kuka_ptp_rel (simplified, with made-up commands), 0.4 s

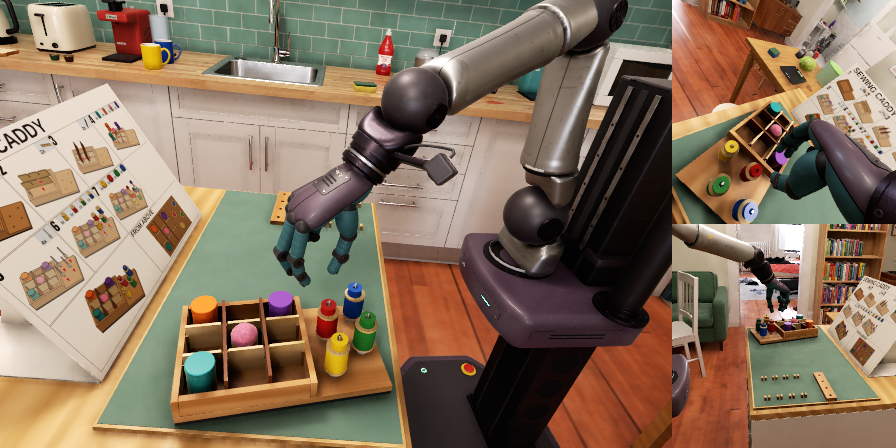R joints -1 9 28 100 -15 37 17, 504 222 992, -1 0 -100, 94 33 -1, 28, tips 15 25 124, 24 68 126, 6 68 125, -10 40 66, -21 39 59. Torso joints 545. Base. Camera 551 626 1310, -13 -84 -52, -99 10 10

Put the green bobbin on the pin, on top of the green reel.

PTP_REL {A1 -3.24, A2 7.13, A3 -5.94, A4 -9.33, A5 -8.18, A6 5.12, A7 11.95}
GRIP(28.1)
